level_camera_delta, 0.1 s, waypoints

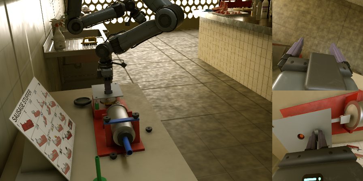R -158 502 1281, 1 100 0, 20 0 -98, 12. L 63 296 1874, 55 77 33, 41 10 -91, 94. Base. Camera 643, -1 37 93, 100 4 0

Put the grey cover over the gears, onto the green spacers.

R500510500500500500488 L500500500500499501500 B500500500
